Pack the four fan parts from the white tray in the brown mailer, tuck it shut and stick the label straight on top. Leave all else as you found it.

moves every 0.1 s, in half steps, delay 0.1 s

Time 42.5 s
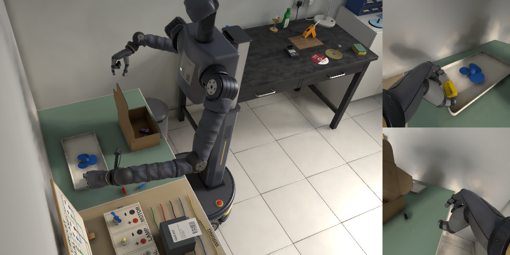C545 R427805644494581442415466461024t515520624i515574625m506543574r490540566l478539560e525792692 L420833494480581554597510521042t515493625i515414626m506457574r490459566l479461560e528803499

L500518498500498500500
Lt500497500i500503500
L500502500t500497500i500504500
hold
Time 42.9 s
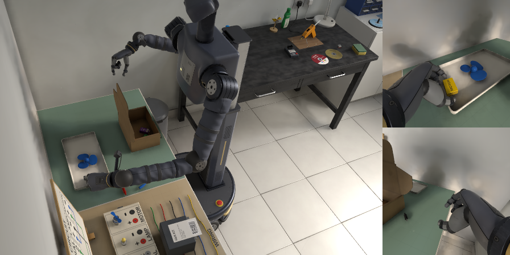C545 R427805644494581442415466461024t515520624i515574625m506543574r490540566l478539560e525792692 L420835494479581554597510522036t515489625i515418626m506457574r490459566l479461560e528804500

Lt500497500i500504500
Lt500497500i500505500
Lt500497500i500506500
Lt500496500i500506500
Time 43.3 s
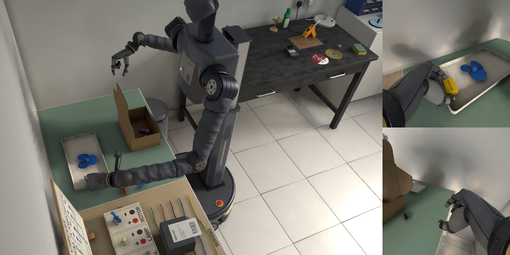C545 R427805644494581442415466461024t515520624i515574625m506543574r490540566l478539560e525792692 L420835494479582554597510522030t515485625i515424626m506457574r490459566l479461560e528804500

Lt500496500i500506500
Lt500496500i500507500
Lt500496499i501506499m500500499r500500499
Lt500490498i501510497m500500497r500500497l500500498
Lt501485497i502514496
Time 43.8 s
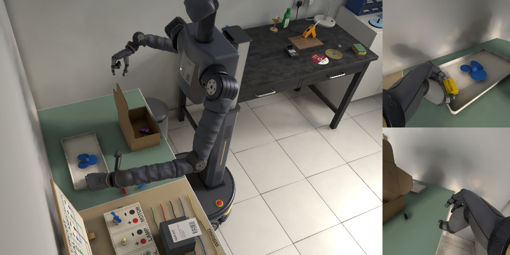C545 R427805644494581442415466461024t515520624i515574625m506543574r490540566l478539560e525792692 L420835494479582554597510522027t515484625i515428626m506457574r490459566l479461559e528804500

Lm500500497r500500497l501500497
Lt501484497i502514497m500500497r500500497
L500496500m500500497l501499498
L500486500t501485498m500500497r500500497l500500498
